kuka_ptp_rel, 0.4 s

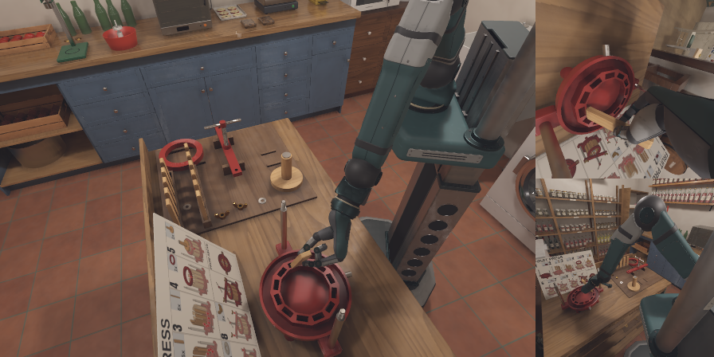R joints -64 39 116 -24 -93, 348 514 141, 81 29 -51, -53 73 -43, 0, tips 15 38 125, 16 60 126, 7 45 65. Torso joints 753. Base. Camera 330 876 774, 18 -68 -71, -98 -21 -5

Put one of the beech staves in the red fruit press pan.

PTP_REL {A1 0.40, A2 0.40, A3 -0.35, A4 -0.13, A5 0.40}
